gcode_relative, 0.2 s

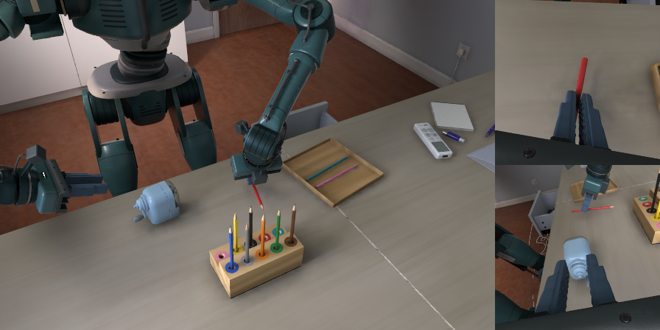R 427 -191 173, -15 90 -42, 99 16 -1, 22. L 404 160 38, -43 10 -90, 18 98 3, 6. Base. Camera 1124 -171 762, -70 31 -65, 40 92 0

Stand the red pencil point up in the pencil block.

T2 G91 G1 X14.6 Y-6.1 Z12.9 A-0.8 B-7.5 C0.4 S0.0
